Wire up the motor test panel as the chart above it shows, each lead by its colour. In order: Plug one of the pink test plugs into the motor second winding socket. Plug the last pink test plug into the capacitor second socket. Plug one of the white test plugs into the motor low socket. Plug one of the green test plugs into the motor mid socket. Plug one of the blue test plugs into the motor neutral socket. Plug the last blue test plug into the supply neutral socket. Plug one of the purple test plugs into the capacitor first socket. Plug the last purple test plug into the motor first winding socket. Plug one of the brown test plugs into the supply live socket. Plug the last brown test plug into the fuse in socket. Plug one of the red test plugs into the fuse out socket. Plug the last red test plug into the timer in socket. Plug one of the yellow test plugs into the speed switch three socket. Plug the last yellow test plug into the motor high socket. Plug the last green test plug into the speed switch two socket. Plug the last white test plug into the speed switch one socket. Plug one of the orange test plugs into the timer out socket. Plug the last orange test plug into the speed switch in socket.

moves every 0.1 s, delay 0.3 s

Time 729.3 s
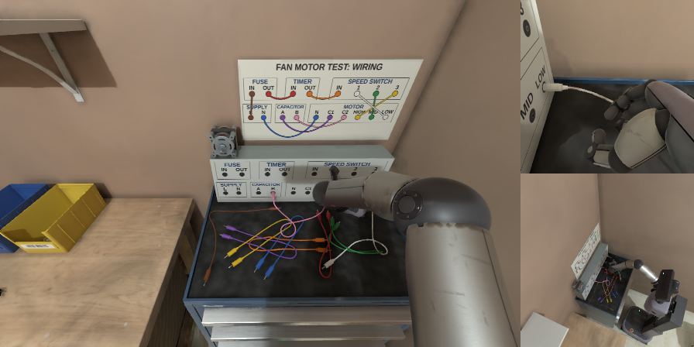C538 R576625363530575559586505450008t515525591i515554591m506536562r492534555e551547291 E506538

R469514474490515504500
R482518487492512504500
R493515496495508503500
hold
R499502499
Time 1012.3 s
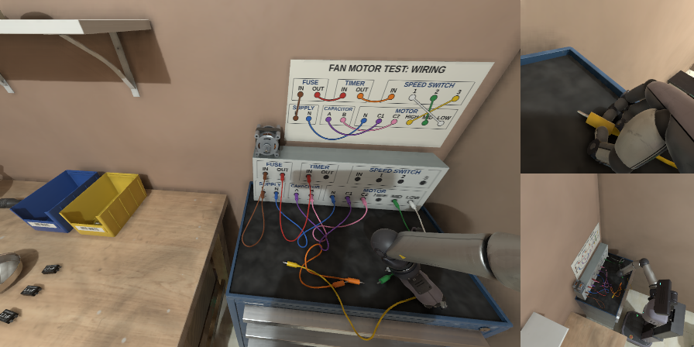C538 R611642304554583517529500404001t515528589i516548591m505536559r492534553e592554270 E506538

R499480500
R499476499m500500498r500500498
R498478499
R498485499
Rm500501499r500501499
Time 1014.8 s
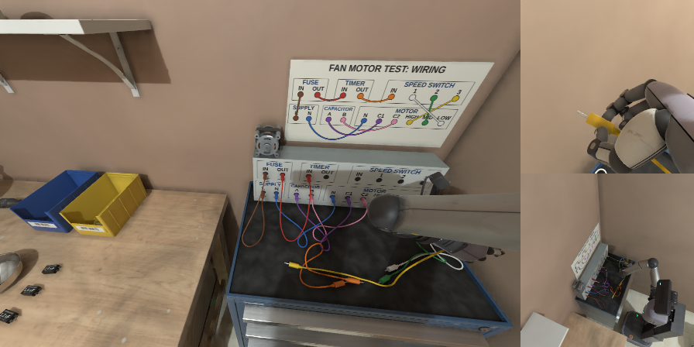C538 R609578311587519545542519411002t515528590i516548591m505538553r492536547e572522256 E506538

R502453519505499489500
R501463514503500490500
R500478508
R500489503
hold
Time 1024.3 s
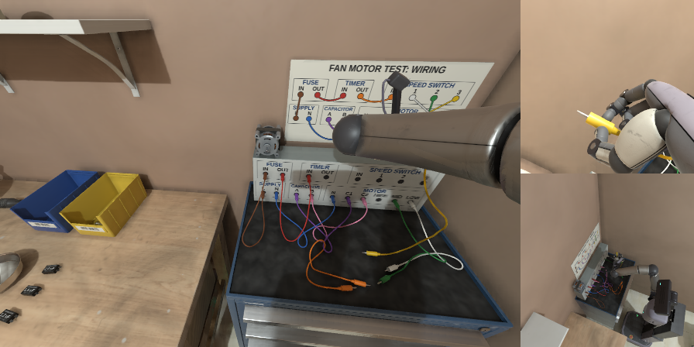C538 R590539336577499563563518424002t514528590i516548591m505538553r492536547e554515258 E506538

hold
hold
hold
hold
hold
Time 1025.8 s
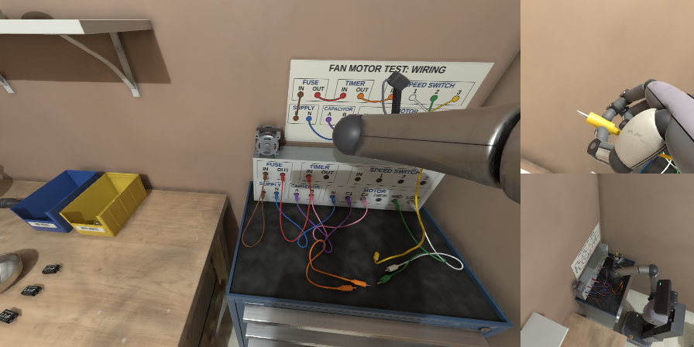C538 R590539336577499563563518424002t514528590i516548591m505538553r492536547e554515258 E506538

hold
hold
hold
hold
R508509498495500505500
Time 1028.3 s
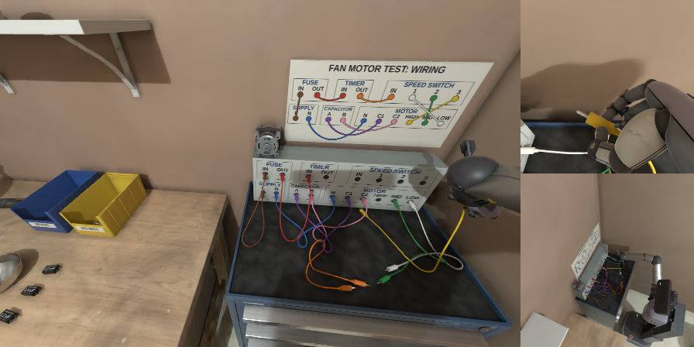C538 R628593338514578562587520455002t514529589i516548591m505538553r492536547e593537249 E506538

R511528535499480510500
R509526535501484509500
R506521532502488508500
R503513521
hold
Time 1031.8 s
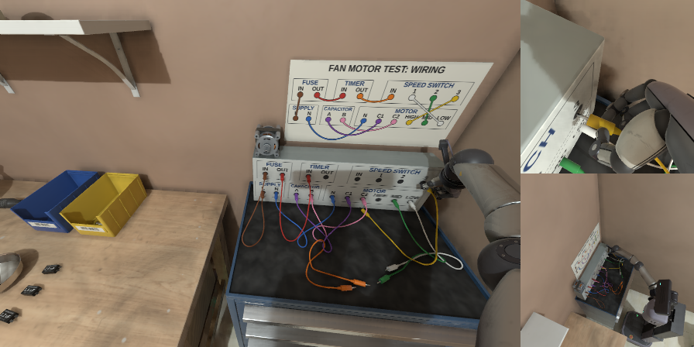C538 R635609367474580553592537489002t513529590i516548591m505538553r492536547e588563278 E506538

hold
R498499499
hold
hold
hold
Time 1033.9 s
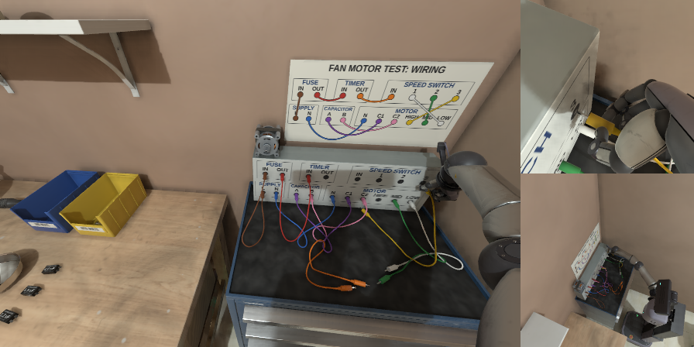C538 R635611367478581555591537482002t514529590i516548591m505538553r492536547e586564280 E506538

R498496501
R498498502
hold
hold
hold
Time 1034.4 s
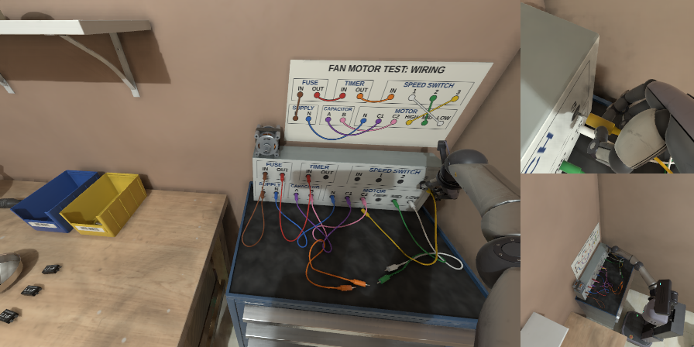C538 R635610367478581555591537482002t515529590i515548591m505538553r492536547e586564281 E506538

hold
R498500499
R498501497
R498502494
R498501492
R499499492
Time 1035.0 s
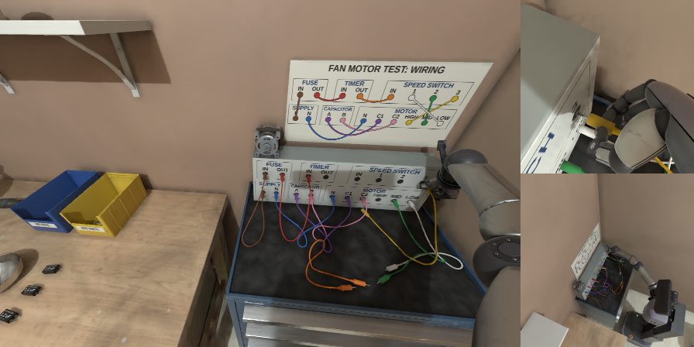C538 R635610367478581555591537482002t515529590i515548591m505538553r492536547e586564280 E506538

hold
hold
hold
hold
R498498499500497500500
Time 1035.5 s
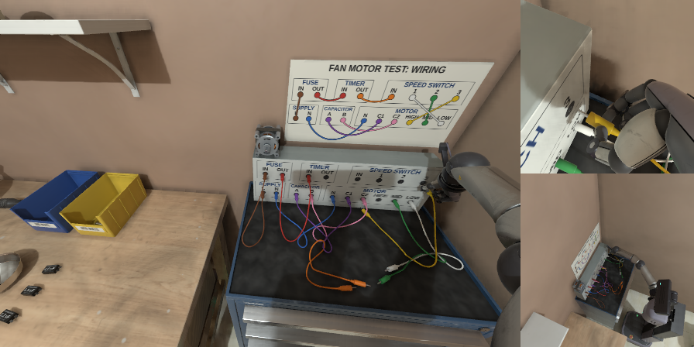C538 R635610365478581555591537482002t515529590i516548591m505538553r492536547e589561277 E506538

R498497498500494499500
R499497499500494499500t501512494
R499497500
R499498503500498500500
R498499504
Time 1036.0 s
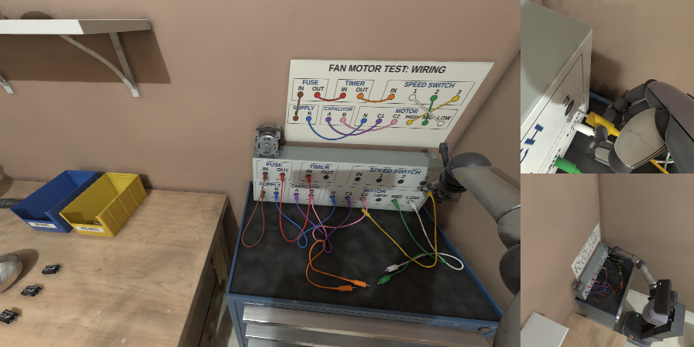C538 R634610365477581554592537485002t515529590i516548591m505538553r492536547e589561276 E506538

R498499504
hold
R499498501
R499497500
R498496500
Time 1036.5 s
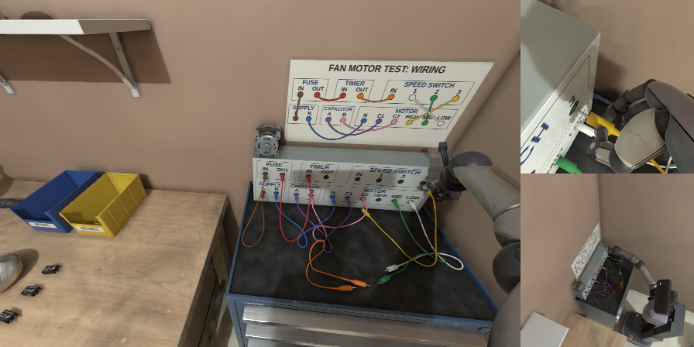C538 R635610366475581553592537488002t515529590i516548591m505538553r492536547e588563278 E506538

hold
R498496500
R498496500
R498496500
R498496500
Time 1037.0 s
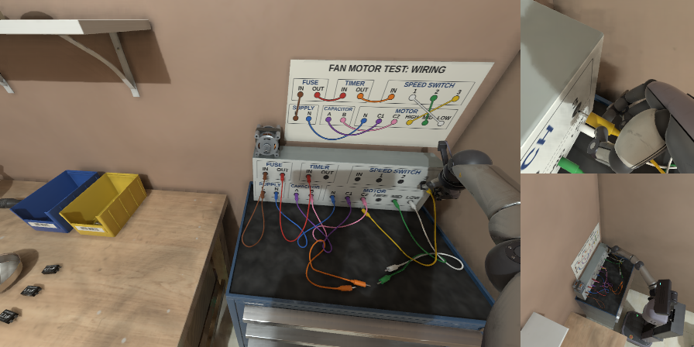C538 R634609367475581553592536488002t515529590i516548591m505538553r492536547e587563279 E506538

hold
R498498501
hold
hold
R498499500
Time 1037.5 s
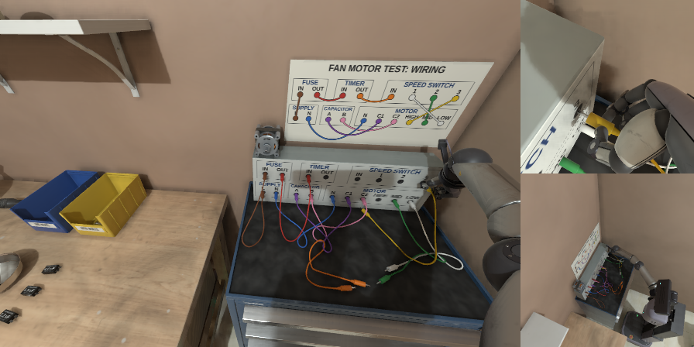C538 R634609367475581553592537488002t515529590i516548591m505538553r492536547e586563279 E506538

hold
hold
R499500500
R500501500
hold
hold
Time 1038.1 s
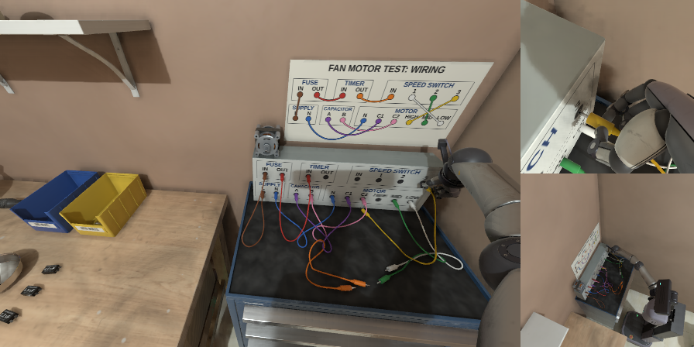C538 R634609367475581553592537488002t515529590i515548591m505538553r492536547e586564280 E506538

R499499500
R499499501501500499500
R498499502501501496500
R498499502501501492500
R498498503501501488500
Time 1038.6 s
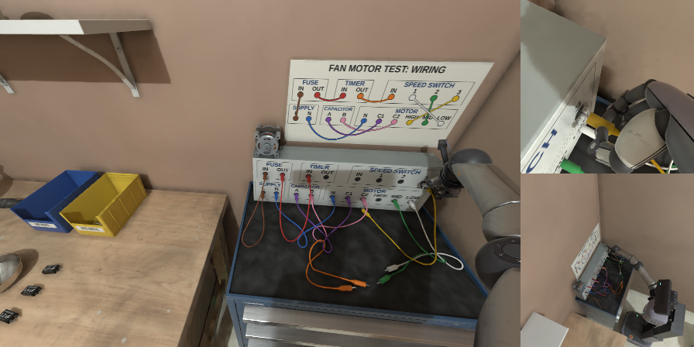C538 R635609368475581553592537488002t514529590i516548591m505538553r492536547e586565280 E506538

R498498503502501486500
R498498503502500484500
R497498503502500483500
R497498504501500482500
R497498504501500482500e488486505
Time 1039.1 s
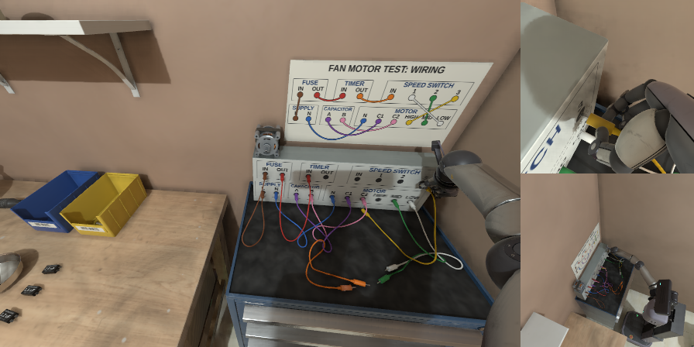C538 R635609369487583555596524487001t514529590i515548591m505538553r492536547e587560278 E506538

R498499504500500482500
R498499503499500484500
R498498503499500489500
R498499502499500494500
hold
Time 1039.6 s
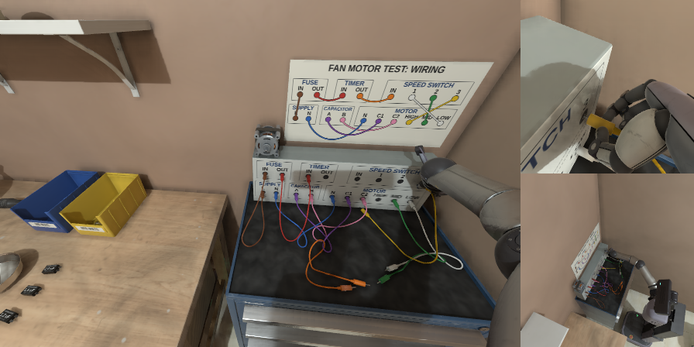C538 R636609369508583555599499487001t514529590i515548592m505538553r492536547e583554280 E506538

R498499502
hold
hold
R498499504501500505500t503515492i503485489
R498499505501500510500t503516491i503484488
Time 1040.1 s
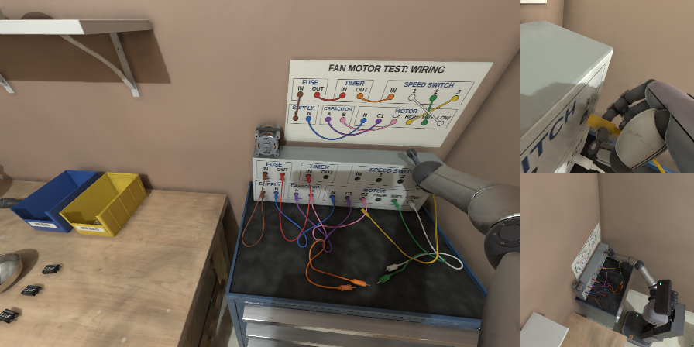C538 R636609370514583554599492487001t514529590i515548592m505538553r492536547e581553281 E506538

R499499506502500516500t504517491i504483488
R499499507502499519500t504517491
R498499507502499520500
R498499507502499521500
R498498508502499521500
R498499508502499518500
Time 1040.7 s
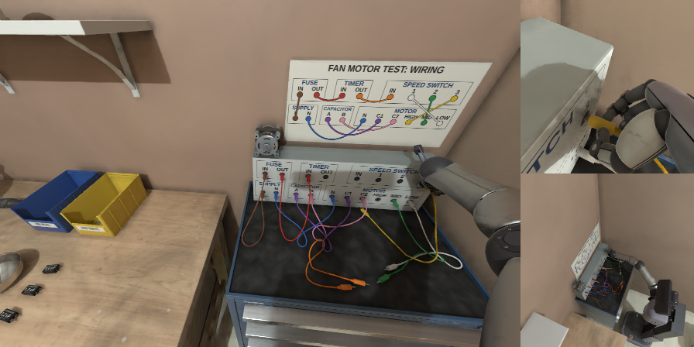C538 R636609371502583556599507486001t513529590i515548591m505538553r492536547e584557281 E506538

R497499508501499506500
R496499507500500493500
R496499507499500483500
R496499507499499479500
R496499507498499477500
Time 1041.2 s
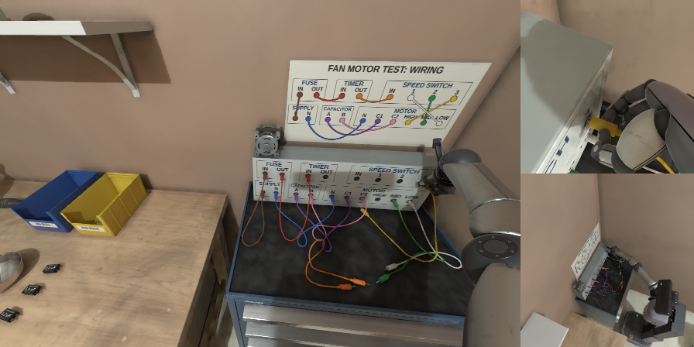C538 R636608372481580557594532487001t511529589i515548592m505538553r492536547e584566284 E506538

R496499507498499478500
R496499507499499484500
R497499507500499491500
hold
hold
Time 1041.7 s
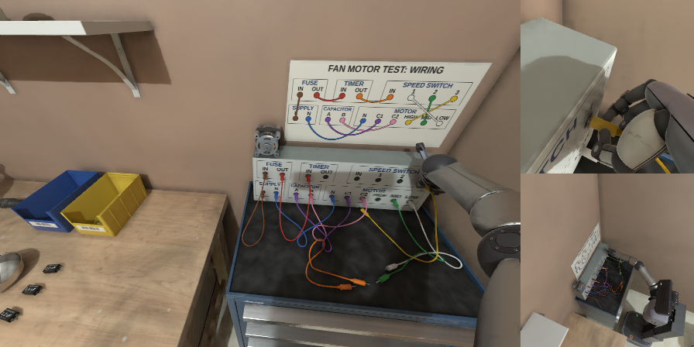C538 R636608372506583555599502486001t511529589i515548592m505538553r492536547e582558282 E506538

hold
R497499501t504513493i503486491
R496499498t501505498i501495497
R496498496t500499500i500501500
R497496495t500497500i500502500
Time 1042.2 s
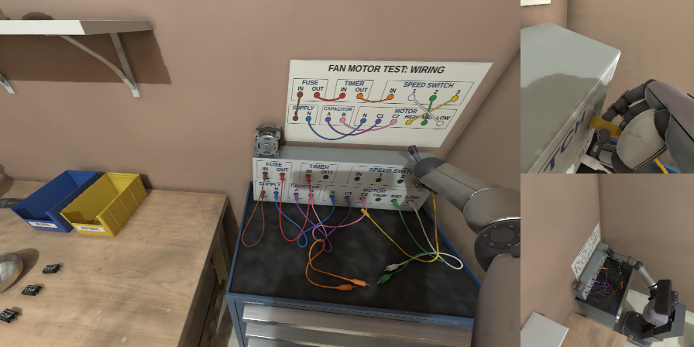C538 R636608372510583555599497487001t511529589i515548592m505538553r492536547e582557282 E506538

R498491494t500496501i500503500
R497486492t500496500i500503499
R491482485499498499500t500498500e501475485
R482483478499494498500t501499500i499503500m500499504r500499504
R465490477498489495500t502500501m500498506
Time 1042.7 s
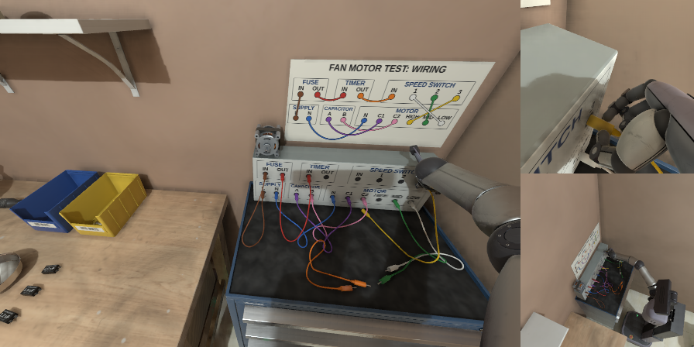C538 R635607370510583555599497487006t511526590i515551592m505538553r492536547e582554279 E506538

R451501479497486493500t503500501i500501500m500499507r500499505
R443515482495485494500m500500505r500499504
R443527483494487497500m500500504r500499504
R452540481494488502500
R462549481497488506500
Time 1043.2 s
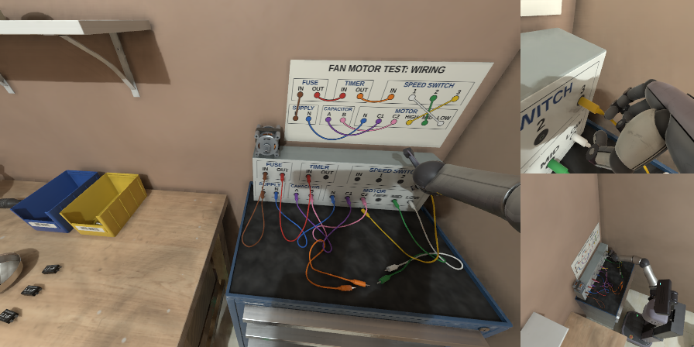C538 R624604363508584554600491500008t513525591i515555592m505536559r492535552e582541272 E506538

R472554486501487509500
R479553495505486510500
R484544504505487508500
R488533510504490505500
R493519509502494502500
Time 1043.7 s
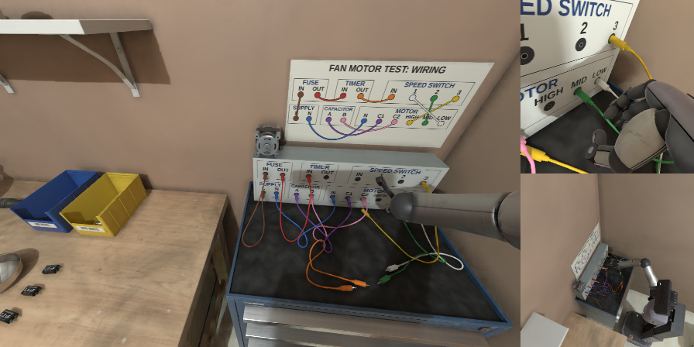C538 R605624357492585552598497520008t514525591i515554592m505536562r492534555e583541271 E506538

hold
R498501502
hold
hold
hold
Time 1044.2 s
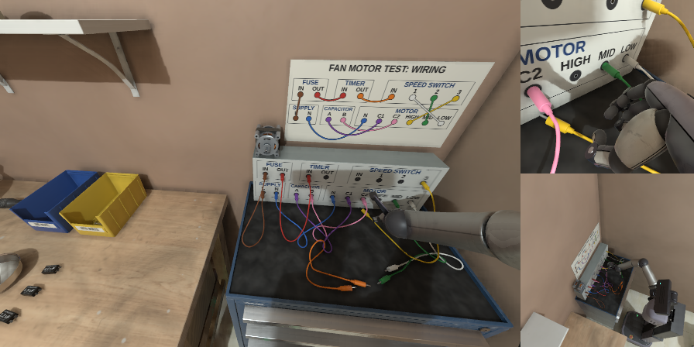C538 R602633359484583554596500529008t514525591i515554592m505536562r492534555e586548272 E506538

R499499499
R498501501500498500500
R497506504500496500500
R496510507501494500500
R496512509501493500500
R495514511500494500500
R493515514
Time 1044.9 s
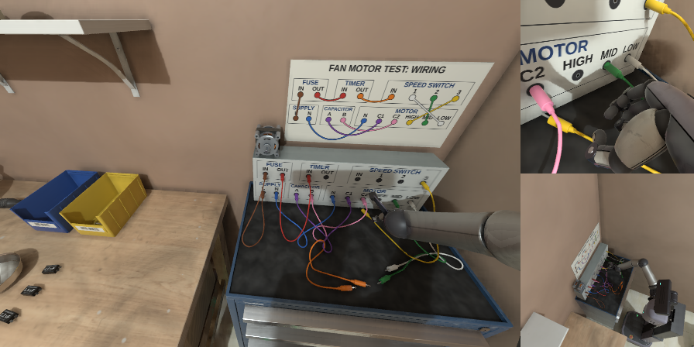C538 R602634360483583553595500531008t514525591i515554592m505536562r492534555e586548273 E506538

R492514516
R492511517
R493507516
R494504513
R495503509
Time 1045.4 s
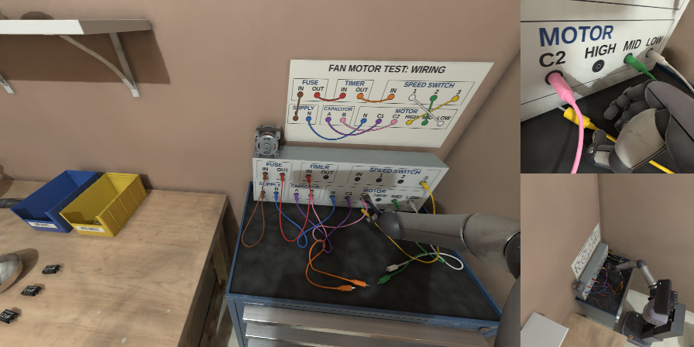C538 R600640365479583552593500538008t514525591i515554592m505536562r492534555e585554278 E506538

R497502505
hold
hold
hold
hold
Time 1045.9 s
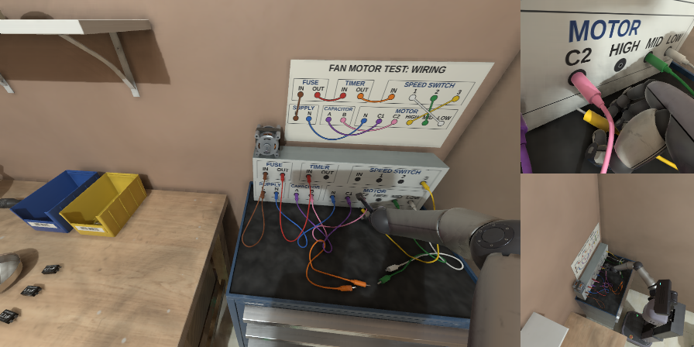C538 R598642371479583552593500537008t514525591i515554592m505536562r492534555e581558282 E506538

Rt500503500i500496500
Rt500504500i500495500
Ri500495500
Ri501495500
Rt500499499i500498499
Rt501505497i502493496m500500498r500500499
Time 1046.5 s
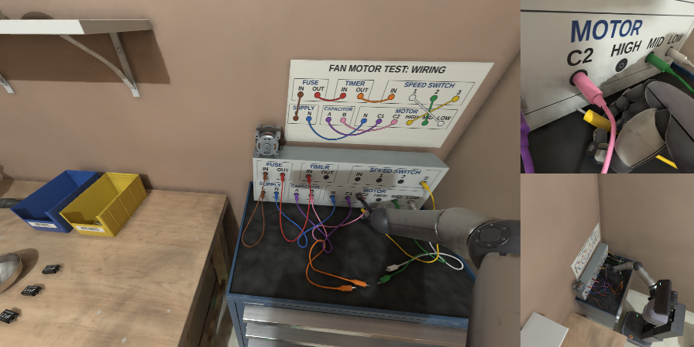C538 R598642371479583552593500538004t514527591i515551592m505536562r492534555e581558283 E506538

Rt501511494i502488493m500500497r500500497
Rt501509496i502491495
Rm500500497
R499497498t502509496i498492496m500500497r500500498
R500495496t501506498i498495498r500500498
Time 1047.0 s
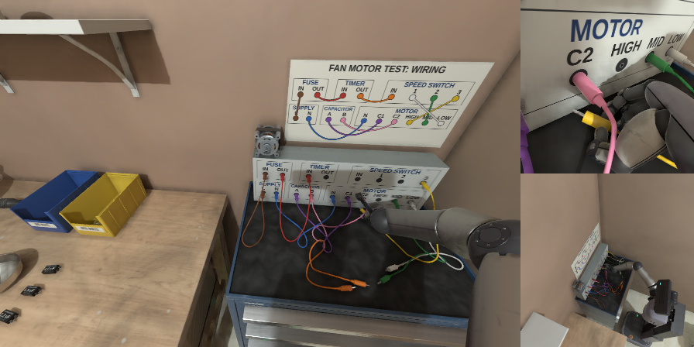C538 R598643371479583552593500537001t514528590i519547591m506536560r492534553e581558282 E506538

R502493491i499494498m500500497r500500498
R505492484r500500498
R508491477i501493497m500500497r500500498
R509488473
R508482474
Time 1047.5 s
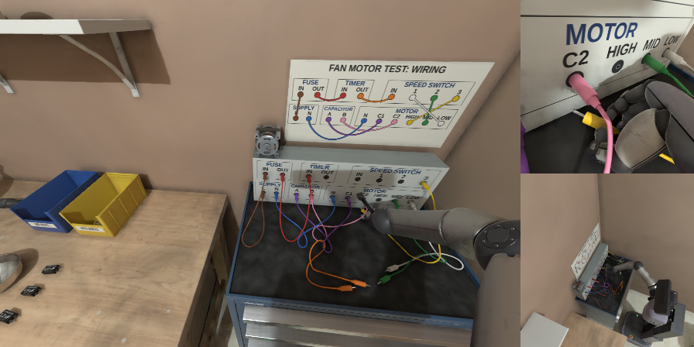C538 R599641368479583552593500538001t514528590i515548592m506536555r492534550e583556280 E506538

R506478478m500501499r500501499
R503481486
hold
R499496497500500500500
R499499499m500501500r500501499
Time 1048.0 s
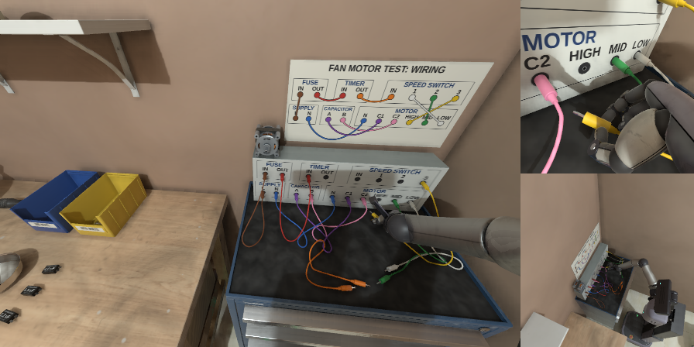C538 R602635360479582552593500537002t514528590i515548592m506537553r492534548e588551273 E506538

hold
hold
hold
R501496498499506505500e498497500
R503494497499513510500
R505492496498518514500
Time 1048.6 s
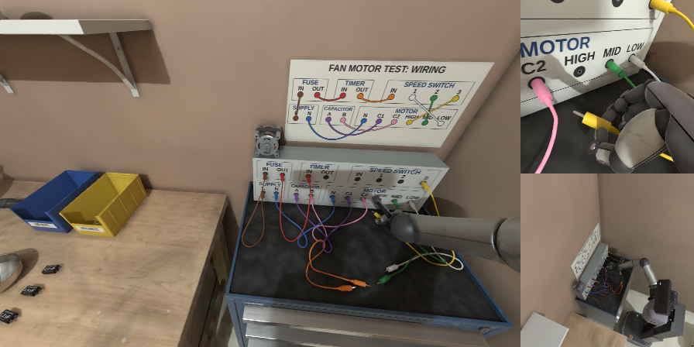C538 R602634359479582552593500537002t514528590i515548592m506538553r492536547e588549270 E506538

R504493496498519515500
R504493498498520515500
R503495500498520515500
R503496503497519516500
R502498506497517517500
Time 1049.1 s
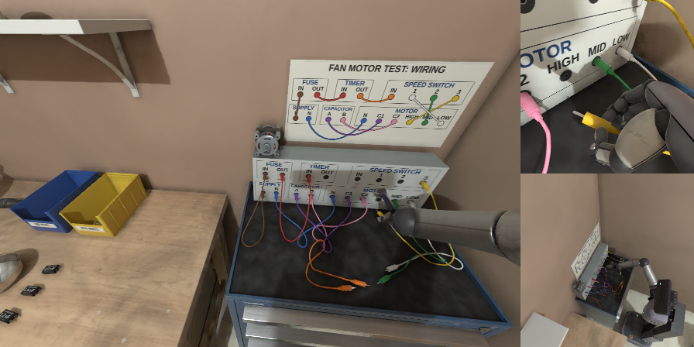C538 R604632358477580555597516519002t514528590i515548592m506538553r492536547e585545272 E506538

R503500511498514519500
R504502514499510520500t501507497i501493496
R503502511500505515500t502509496i502491495
Rt502510495i502490494
R500499501t502511495i502489494
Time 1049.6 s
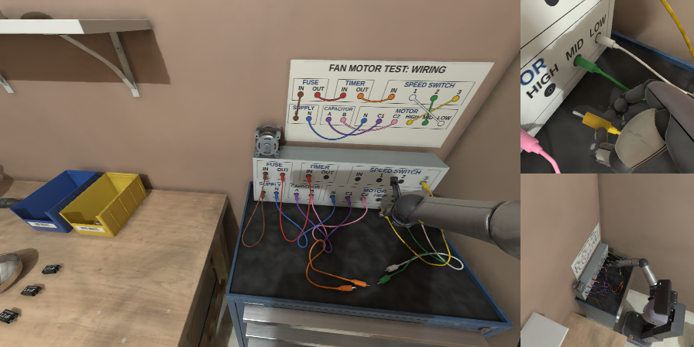C538 R605631360472576559592539494002t514528590i515548592m506538553r492536547e587550273 E506538

Rt501507497i501493496r500501499
Ri501494497
hold
hold
R501501505498505500500
